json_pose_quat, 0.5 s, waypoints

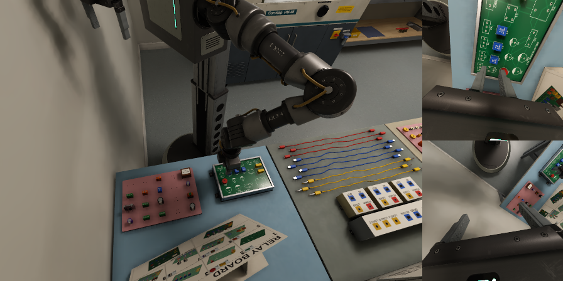R 354 61 514, 0 0 -100, -34 94 0, 110. L 215 480 84, 1 0 -100, 47 88 0, 28. Camera 560 717 813, -43 -42 -80, -74 67 5
{"right": {"position": [0.354, 0.061, 0.514], "rotation": [0.001, -0.173, 0.985, 0.000], "gripper": 0.110}, "left": {"position": [0.215, 0.480, 0.084], "rotation": [0.003, 0.244, 0.970, 0.000], "gripper": 0.028}}

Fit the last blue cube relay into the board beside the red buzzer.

{"right": {"position": [0.355, 0.061, 0.513], "rotation": [0.000, -0.172, 0.985, -0.001]}, "left": {"position": [0.386, 0.393, 0.083], "rotation": [0.002, 0.244, 0.970, -0.001]}}
